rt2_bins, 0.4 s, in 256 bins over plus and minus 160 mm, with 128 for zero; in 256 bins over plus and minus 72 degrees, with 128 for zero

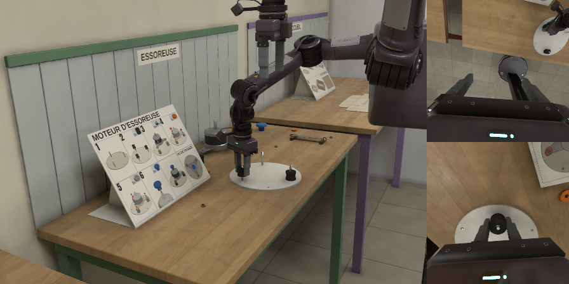R 545 -6 47, 1 0 -100, 88 -47 1, 34. L 341 296 452, 0 0 -100, 0 -100 0, 110. Base. Camera 5 1335 619, 41 -86 -31, -90 -43 -3

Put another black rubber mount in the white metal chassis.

0 128 128 114 128 128 128 185 128 128 128 128 128 128 0 128 128 128
